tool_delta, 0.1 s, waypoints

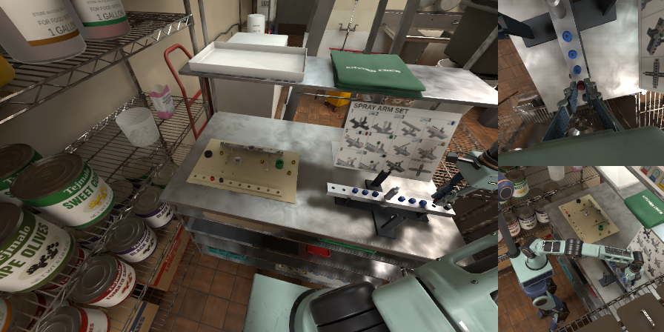R 673 557 344, 0 100 0, 23 0 97, 18. Base. Camera 678, 0 75 66, 100 0 0

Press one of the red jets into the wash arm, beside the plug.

R501499500500500499482 B500500500
